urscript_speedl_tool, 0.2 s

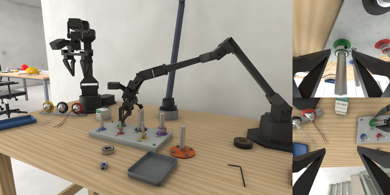R -288 87 862, -2 100 1, 88 2 -48, 66. L -107 278 828, -43 90 3, -6 0 -100, 44. Camera 326, 0 22 98, 100 1 0

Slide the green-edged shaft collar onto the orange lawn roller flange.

speedl(in_tool([0.000, 0.000, 0.000, 0.00, 0.00, 0.00]), a=5) # right
rq_move(0) # right
speedl(in_tool([0.009, 0.001, 0.017, 0.00, 0.00, 0.00]), a=5) # left
rq_move(85) # left
